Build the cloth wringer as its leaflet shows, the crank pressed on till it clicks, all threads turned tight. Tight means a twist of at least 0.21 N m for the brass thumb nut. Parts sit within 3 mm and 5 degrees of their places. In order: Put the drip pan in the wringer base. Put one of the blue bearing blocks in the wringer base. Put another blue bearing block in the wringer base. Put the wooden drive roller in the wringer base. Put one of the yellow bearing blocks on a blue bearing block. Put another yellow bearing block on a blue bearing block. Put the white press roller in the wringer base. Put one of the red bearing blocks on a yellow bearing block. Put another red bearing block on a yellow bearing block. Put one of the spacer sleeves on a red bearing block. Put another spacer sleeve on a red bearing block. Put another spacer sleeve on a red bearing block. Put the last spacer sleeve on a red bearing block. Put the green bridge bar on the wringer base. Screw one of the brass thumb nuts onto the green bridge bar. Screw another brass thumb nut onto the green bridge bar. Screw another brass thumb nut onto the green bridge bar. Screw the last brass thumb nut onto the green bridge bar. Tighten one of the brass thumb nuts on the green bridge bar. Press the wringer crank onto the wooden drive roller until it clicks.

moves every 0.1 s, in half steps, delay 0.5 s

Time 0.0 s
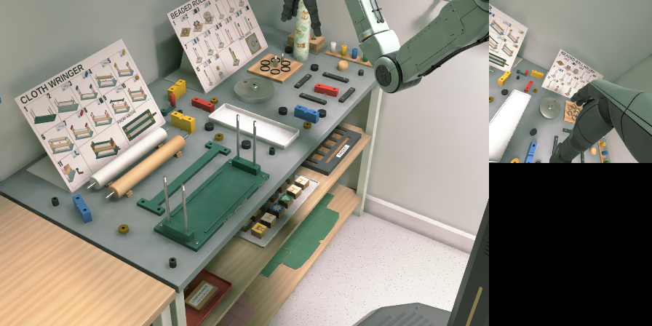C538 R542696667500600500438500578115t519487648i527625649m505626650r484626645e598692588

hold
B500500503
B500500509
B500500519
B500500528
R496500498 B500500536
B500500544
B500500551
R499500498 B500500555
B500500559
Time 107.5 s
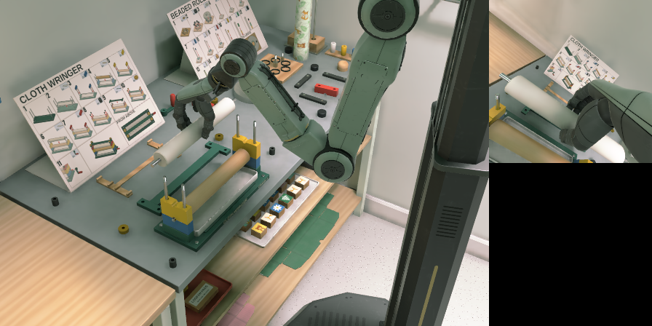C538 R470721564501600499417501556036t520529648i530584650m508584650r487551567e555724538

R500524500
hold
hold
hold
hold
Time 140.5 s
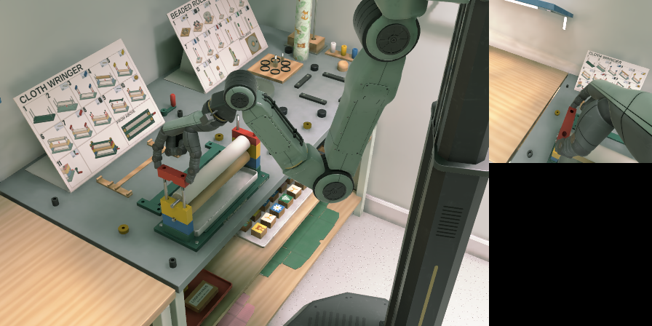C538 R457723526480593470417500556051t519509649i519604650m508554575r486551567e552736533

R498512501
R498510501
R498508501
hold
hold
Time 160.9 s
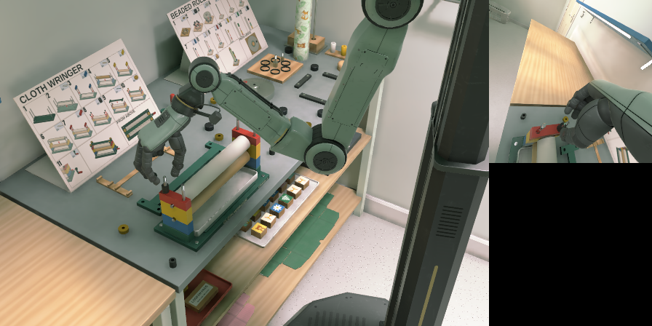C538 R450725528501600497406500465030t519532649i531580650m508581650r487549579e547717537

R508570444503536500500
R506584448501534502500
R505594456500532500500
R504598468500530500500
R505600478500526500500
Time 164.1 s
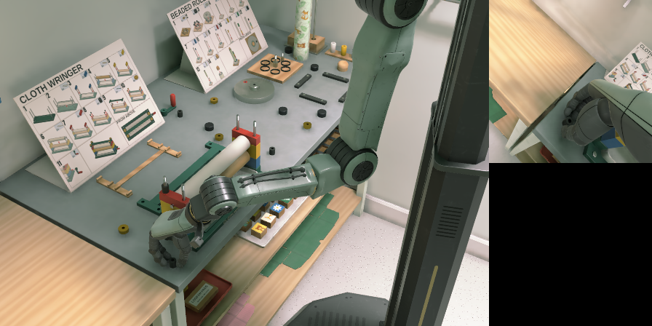C538 R454774501500600500407501537020t519537649i531576650m508576650r487549580e562719530

Rt501508497i499499499m499497498r500500498
Rt501510497i499499499m499496498r500500496
Rt501508498
Ri499496498r500500496
Ri499496499r500500497
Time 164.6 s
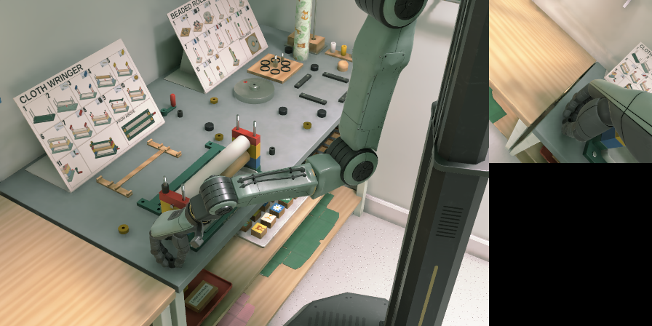C538 R454774501500600500407501537011t520541649i531571650m509571651r487549580e562719530

Rt500507498r500500497
Rr500501497
R501496502
R501476502500496500500r500501497
R501450502500492500500
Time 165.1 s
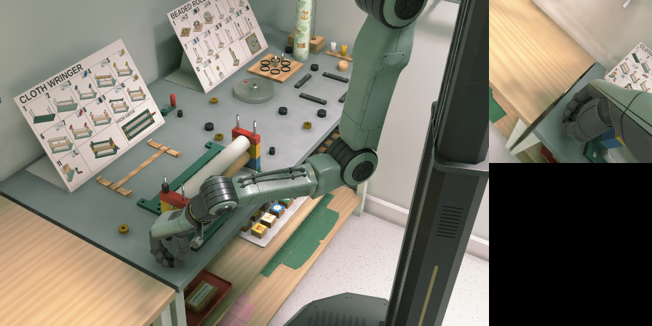C538 R454774501500600500407501537009t520543649i531572650m508571650r487549575e562719530

R501424504500488500500
R504408507500482500500r500501498
R506400516500478500500t500508497i499495498m500495498
R508400522502474499500t500509497r500502499
R510402528502470499500t500510497
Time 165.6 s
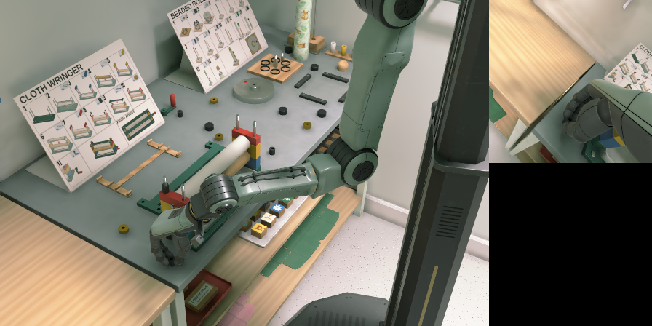C538 R454772501500600500407501536009t520543649i531572650m508570650r487550571e562719530

R513406534499466498500
R514416538499464498500
R515426542502464499500
R516438541502464499500
R514450538499464498500
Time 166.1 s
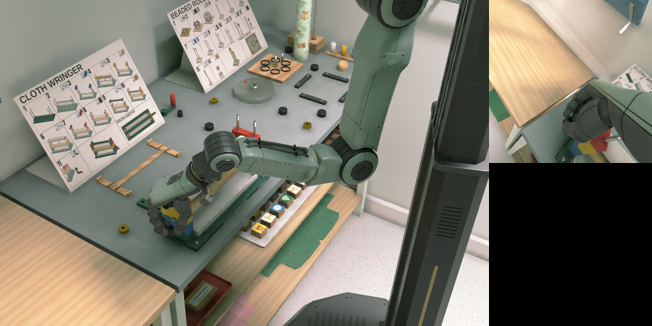C538 R456747505500600500402500518009t520543648i530571650m508570650r486551568e562719531

R510468533499464498500
R509484529502466499500
R507506520502472499500
R503518510499480498500
R501516502499490498500
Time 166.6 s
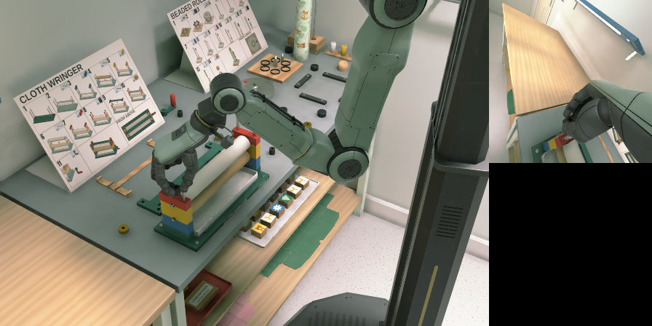C538 R460724515500600500401500484009t520543648i530572650m508570650r487552568e557719532

R500506500
hold
hold
R498500501
R498502504497500500500
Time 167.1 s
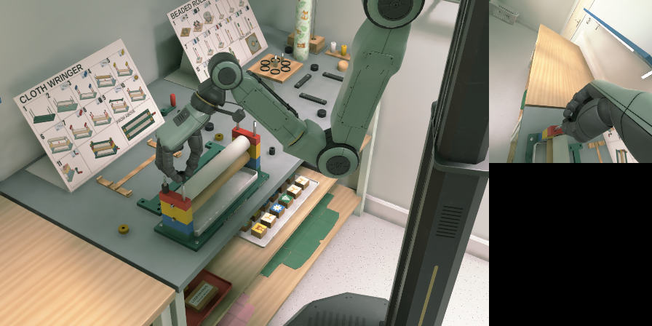C538 R462722522500600500410500457009t520543648i530572650m508570650r487552568e554718535

R498504504t499509497
R500508503498500501500
R500510500
R500510500
R500508500
R500508500
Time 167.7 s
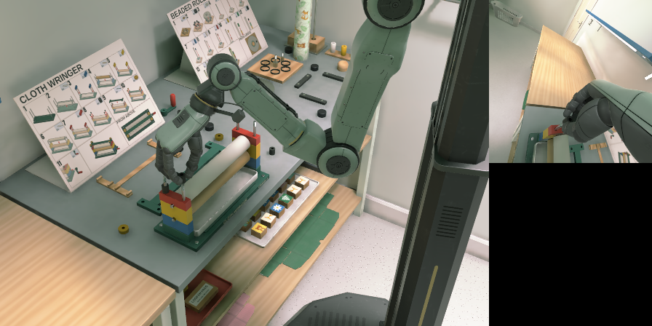C538 R462723522501600499410500456009t520543648i530572650m508570650r487552568e554718535

R500510500
R500510500
R500508500
hold
hold
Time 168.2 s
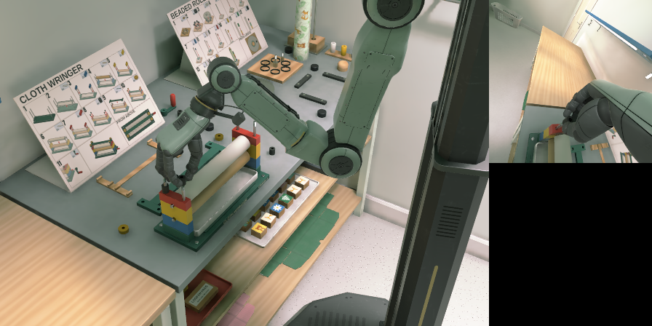C538 R462725522500600498410500456009t519543648i530571650m508570650r487552568e556719535

hold
R500524500
R498548501
R498550501
R500538500
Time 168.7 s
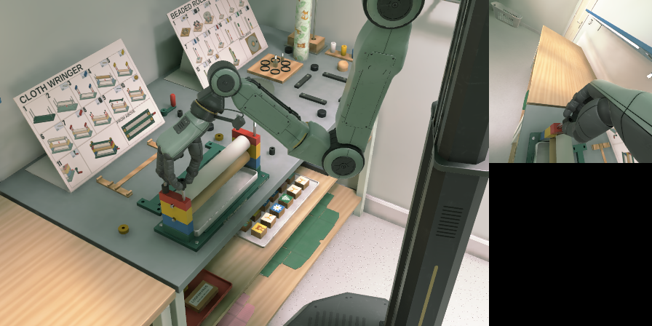C538 R462727522500600498410500456009t519543648i530571650m508570650r487552568e557719535

R501522502
hold
hold
hold
Rt500505499i500497499m500498499
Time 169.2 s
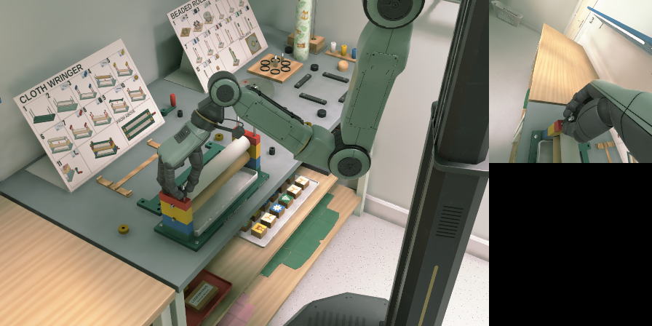C538 R462735522501600498410500456009t519543648i530571650m508570650r487552568e562719535

R498500501t500501500i500500501m500499500
Rt500499500i500501500m500501500
hold
Rt500499500i500501500m500501500
R500500500i500502500m500502500
Rt500495500i500505500m500506500r500500501
Rt500491500i500508500m500509500r500498505
Rr500499506
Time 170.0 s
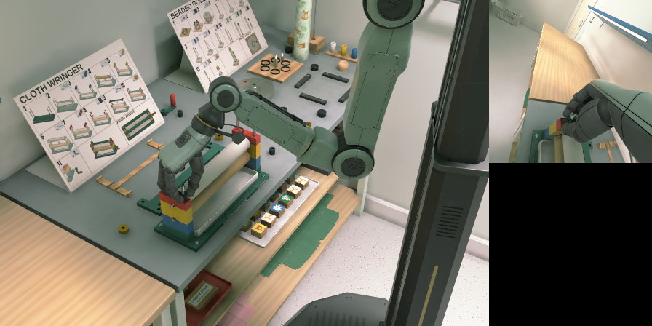C538 R462738522500600498410499456011t520541649i531572650m508571650r487552568e563719535

Ri500503500r500499506
R500496500r500499506
R500476500499506498500r500498505
R500450500499512498500r500498504
R498422504500518500500
R498404510500526500500
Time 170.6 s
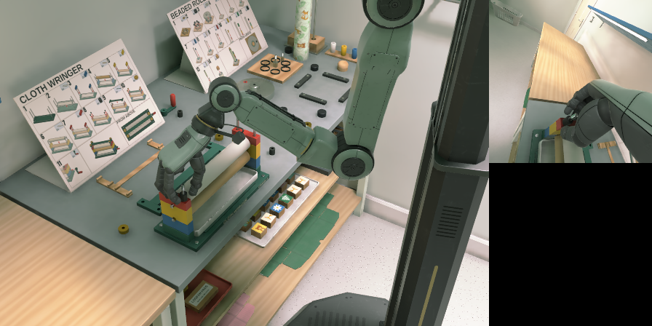C538 R462738522500600498410500456028t519533649i531580650m508579650r487551572e563719535

R497404524499532498500
R494412539496534498500
R494430558496536498500
R492452572499536498500
R491474586499536498500
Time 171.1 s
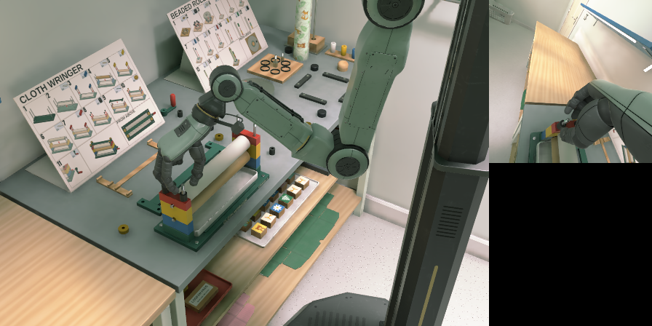C538 R462727523500600498407499464030t519532649i531581650m508580650r487548579e559719535

R489492596499536498500
R489510601500534500500
R488520604500532500500
R488526604500530500500
R488526604500530500500
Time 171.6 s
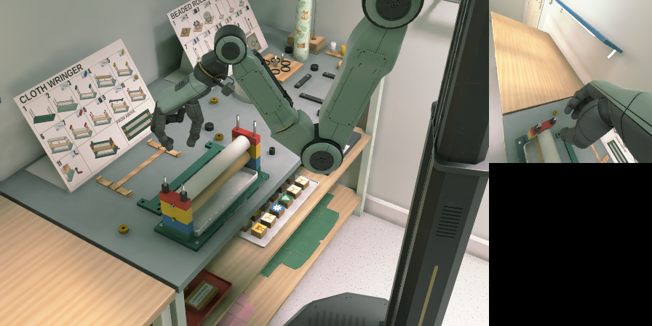C538 R460706535500600495400499496030t519532649i531581650m508580650r487548580e544716537

R488528604500530500500
R488528604501530502500
R490528603501532502500
R490528603501532502500
R490528603501530502500
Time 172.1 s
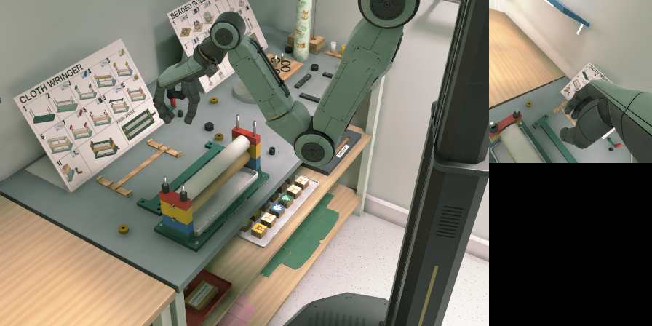C538 R457708562498600493404500527030t519532649i531581650m508580650r487548580e543715544

R490528603501530502500
R490530603501530502500
R490528603501530502500
R490528603501532502500
R489528601501532502500
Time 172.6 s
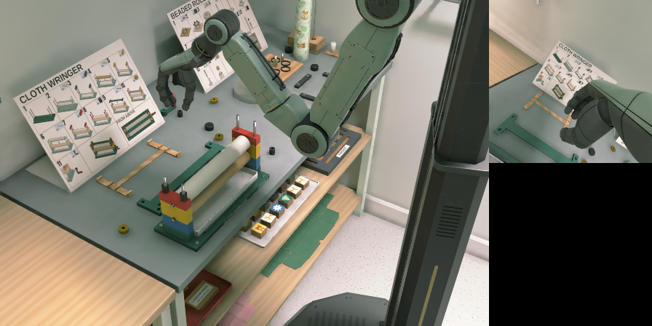C538 R454716591496600492416501554030t519532649i531581650m508580650r487548580e542714551

R489530601501530502500
R490530603501530502500
R489532601501532502500
R490536600503534503500
R491544591503534503500
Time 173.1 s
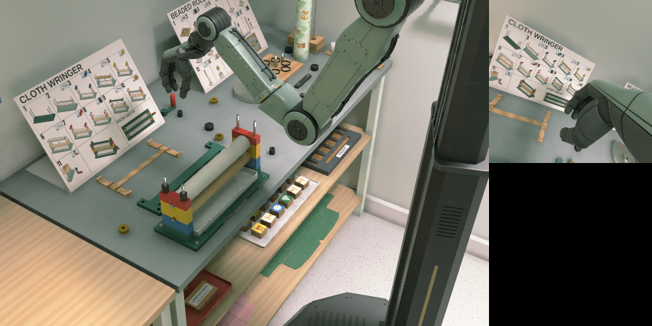C538 R451723619493599493435501576030t519532649i531581650m508580650r487548580e538711559

R492552583503536503500
R493560569503538503500
R495568556503538503500
R496574542501536502500
R497578531501536502500
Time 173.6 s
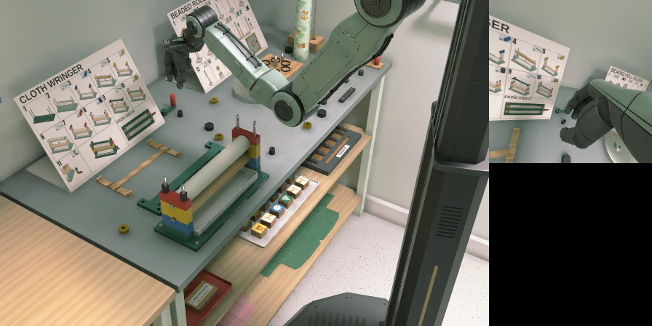C538 R448732647490599495460501592030t519532649i531581650m508580650r487548580e531704571

R499570517503530503500
R498554504503520503500
R500530500503512500500
hold
hold
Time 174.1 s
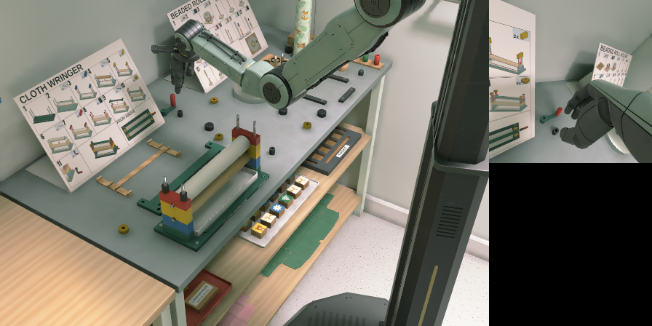C538 R446749666487599498494501600030t519532649i531581650m508580650r487548580e523696578

hold
hold
R502520496
R503540495498500501500
R503548497
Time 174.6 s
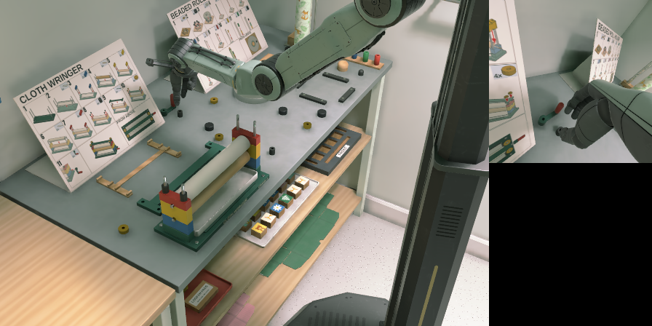C538 R446760668486599502511500599030t519532649i531581650m508580650r487548580e519692580

R501546502
R500538500
R499526498
R500514500
R500504500
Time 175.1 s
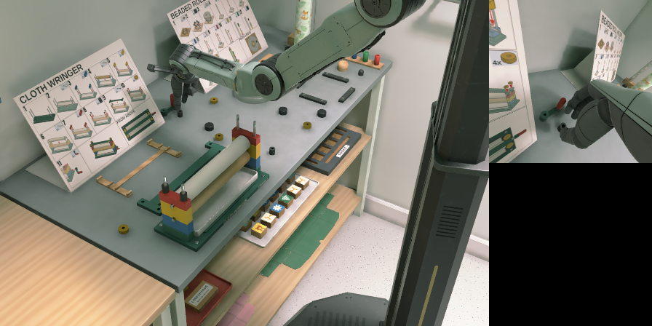C538 R446766667485599501511500599030t519532649i531581650m508580650r487548580e519692580

hold
hold
Rt500504500i500497500m500497500
Rt500505500i500495500m500495500
Rt500505500i500495500
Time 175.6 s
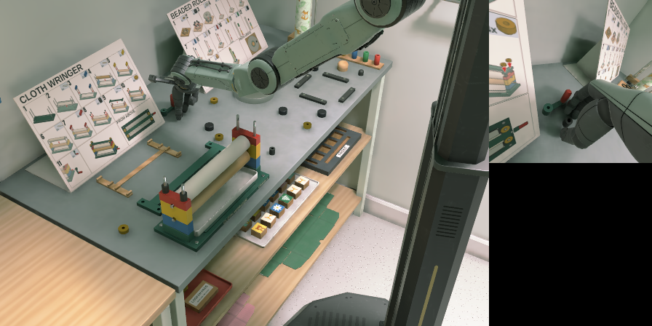C538 R446774668485599501511500599030t519532649i531581650m508580650r487548580e517689582

Rt500504500i500495500m500495500
Rt500504500i500495500m500495500
Rt500504500i500495500m500495500
Rt500504500i500495500m500495500
Rt500504500i500495500m500495500
Rt500499500m500498500
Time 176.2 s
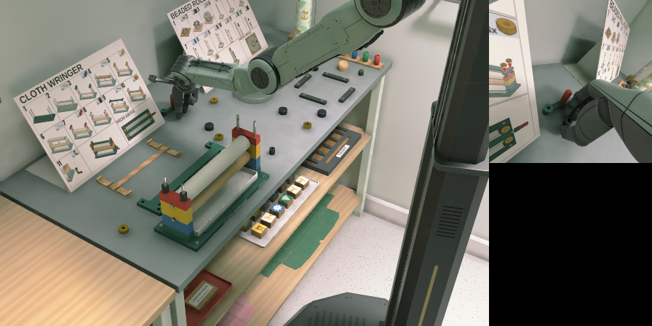C538 R446774667485599501511500599020t520537649i531576650m508576650r487548580e516689583

Rt500504499i499498499m500499499
Rt501509497i499498498m500498498r500500497
Rt501512496i499497498m500497498r500500496
hold
Ri499495498m500496498r500500496
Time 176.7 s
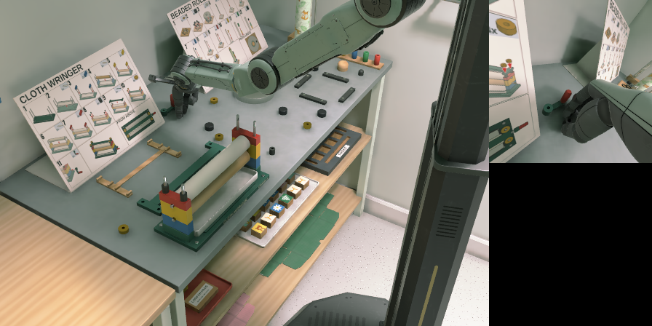C538 R446774668485599501511500599010t520540649i531569650m508569650r487548580e516689583

Rt500508498
Rr500500497
Ri499495499r500501497
R502488499500494500500
R500466494500486497500r500501497
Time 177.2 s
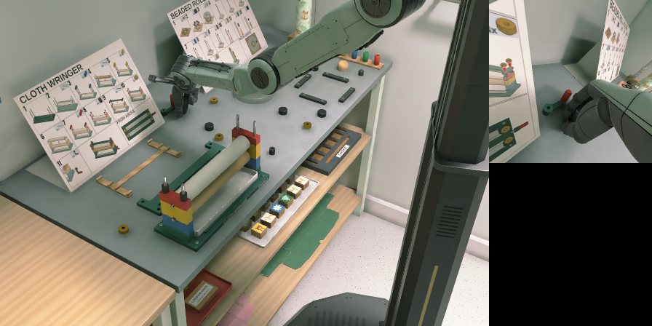C538 R446774667485599501511500599007t520543648i531570650m508569649r487548576e516689583

R501450489500482497500
R500442482500478497500r500501498
R502440475500476497500
R503436466499474496500r500502499
R502434456499472496500
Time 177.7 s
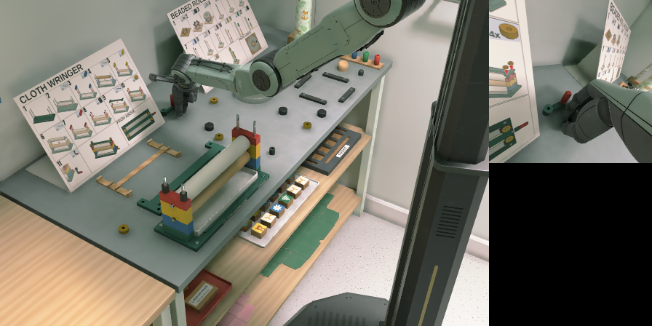C538 R446772667485599501508500600008t520542648i531569650m508569649r487549571e518690582

R503432448500468497500
R504428436499466496500
R505424428499464496500
R505424422499464496500
R507428418499464496500
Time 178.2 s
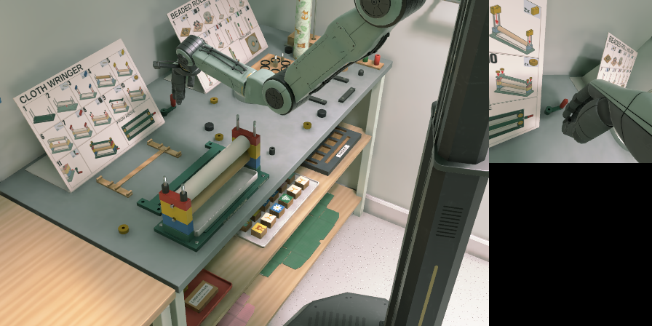C538 R447755660489599499486500599008t520542648i531569650m508569649r487551568e526699575

R506430417499464496500
R504428418499466496500
R504430418500464494500
R504430418502462496500
R505436425500462497500
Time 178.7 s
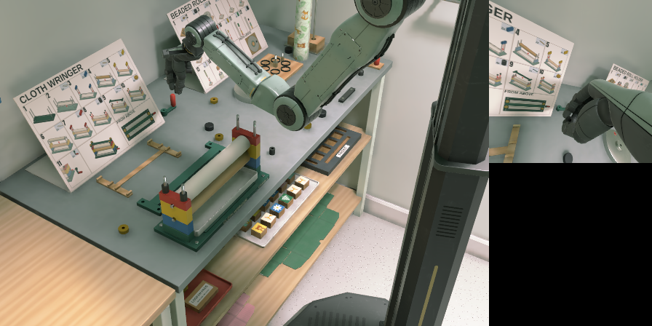C538 R449734641493600497454499589008t520542648i531569650m508569649r487552568e532706567

R503442432499462496500
R502450443500462494500
R501460455502464496500
R501474470500468497500
R500486484499476498500
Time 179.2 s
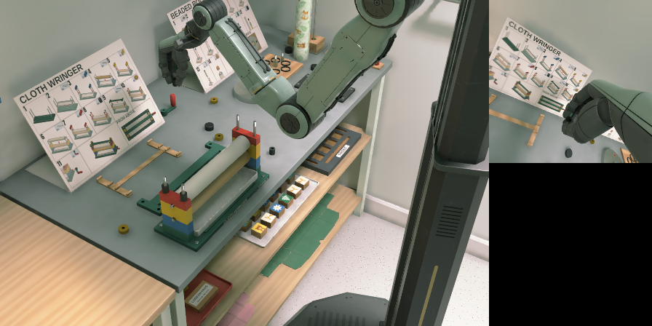C538 R450714618497600498427499568008t520542648i531569650m508569649r487552568e534708562

R499494496500488500500
R500500500500496500500
hold
Rt499509498m500496499r500500499
hold
